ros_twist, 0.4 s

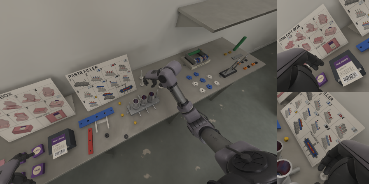R 535 -345 176, 0 0 -100, 92 39 0, 24, tips 16 27 124, 22 66 125, 5 67 125, -11 40 65, -27 37 59. L 443 358 216, 0 0 -100, -100 0 0, 96, tips 15 12 123, 26 -105 124, 5 -106 125, -16 -106 122, -40 -102 103. Base. Head -34 58. Camera 217 -39 775, 44 -30 -85, -56 -83 0

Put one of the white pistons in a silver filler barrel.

right_twist: {linear: {x: 0.213, y: -0.048, z: -0.039}, angular: {x: 0.00, y: 0.00, z: 0.00}}
right_gripper: {position: 0.014}
right_thumb: {thumb_x: -0.001, thumb_y: -0.014, thumb_z: 0.003}
right_index: {index_x: -0.001, index_y: 0.007, index_z: 0.001}
right_middle: {middle_x: 0.000, middle_y: 0.004, middle_z: 0.006}
right_ring: {ring_x: 0.000, ring_y: 0.001, ring_z: 0.008}
right_little: {little_x: 0.000, little_y: 0.002, little_z: 0.005}
left_twist: {linear: {x: 0.000, y: 0.000, z: 0.000}, angular: {x: 0.00, y: 0.00, z: 0.00}}
left_gripper: {position: 0.096}
left_thumb: {thumb_x: 0.000, thumb_y: 0.000, thumb_z: 0.000}
left_index: {index_x: 0.000, index_y: 0.000, index_z: 0.000}
left_middle: {middle_x: 0.000, middle_y: 0.000, middle_z: 0.000}
left_ring: {ring_x: 0.000, ring_y: 0.000, ring_z: 0.000}
left_little: {little_x: 0.000, little_y: 0.000, little_z: 0.000}
cmd_vel: {linear: {x: 0.000, y: 0.000}, angular: {z: 0.000}}
head: {pan: 0.00, tilt: 0.00}
